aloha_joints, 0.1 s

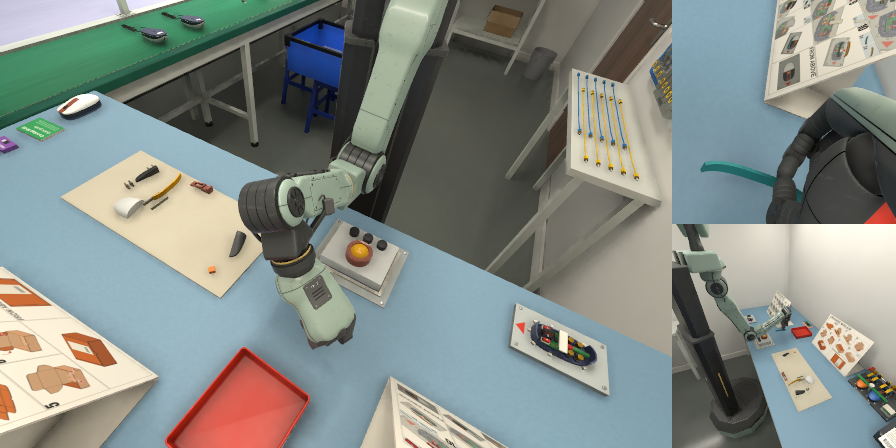R joints 28 15 106 33 -107 -57, 541 -124 69, -7 -4 -100, 72 69 -7, 0, tips 22 47 129, 25 63 131, 8 53 78, -14 51 69. Torso joints 631. Base. Camera 766 -151 621, -64 6 -76, -4 99 11
[0.488, 0.263, 1.853, 0.572, -1.876, -0.996, 0.00, 0.022, 0.047, 0.129, 0.025, 0.063, 0.131, 0.008, 0.053, 0.078, -0.014, 0.051, 0.069, 0.631, 0.000, 0.000, 0.000]

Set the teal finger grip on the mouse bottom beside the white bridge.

[0.377, 0.284, 1.820, 0.607, -1.900, -1.037, 0.00, 0.023, 0.050, 0.127, 0.026, 0.060, 0.129, 0.008, 0.053, 0.078, -0.014, 0.051, 0.069, 0.631, 0.000, 0.000, 0.000]
